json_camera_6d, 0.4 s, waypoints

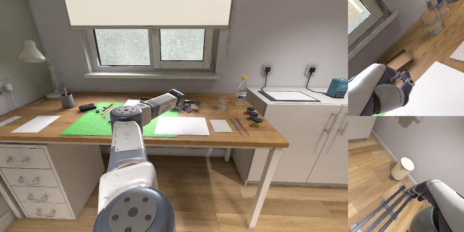R 572 164 51, 0 90 43, 96 -13 27, 96, tips 15 -12 123, 21 106 124, 4 106 125, -13 107 122, -28 104 102. L 76 -3 970, 10 75 65, -33 65 -69, 0, tips 40 -78 93, 15 -106 124, 6 -43 74, -10 -40 67, -21 -38 62. Base. Head 73 26. Camera 470, 0 -90 -43
{"right": {"position": [0.572, 0.164, 0.051], "rotation": [-0.294, -0.415, 0.861, 0.956, -0.128, 0.265], "gripper": 0.096, "thumb": [0.015, -0.012, 0.123], "index": [0.021, 0.106, 0.124], "middle": [0.004, 0.106, 0.125], "ring": [-0.013, 0.107, 0.122], "little": [-0.028, 0.104, 0.102]}, "left": {"position": [0.076, -0.003, 0.970], "rotation": [0.940, 0.145, -0.310, -0.327, 0.646, -0.690], "gripper": 0.000, "thumb": [0.040, -0.078, 0.093], "index": [0.015, -0.106, 0.124], "middle": [0.006, -0.043, 0.074], "ring": [-0.010, -0.040, 0.067], "little": [-0.021, -0.038, 0.062]}, "base": [0.000, 0.000, 0.000], "head": [1.272, 0.449]}

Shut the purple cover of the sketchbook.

{"right": {"position": [0.572, 0.164, 0.051], "rotation": [-0.295, -0.414, 0.861, 0.956, -0.127, 0.266], "gripper": 0.096, "thumb": [0.015, -0.012, 0.123], "index": [0.021, 0.106, 0.124], "middle": [0.004, 0.106, 0.125], "ring": [-0.013, 0.107, 0.122], "little": [-0.028, 0.104, 0.102]}, "left": {"position": [0.054, 0.008, 1.026], "rotation": [0.944, 0.140, -0.298, -0.314, 0.655, -0.687], "gripper": 0.000, "thumb": [0.040, -0.078, 0.093], "index": [0.016, -0.106, 0.124], "middle": [0.006, -0.043, 0.074], "ring": [-0.010, -0.040, 0.067], "little": [-0.021, -0.038, 0.062]}, "base": [0.000, 0.000, 0.000], "head": [1.272, 0.449]}
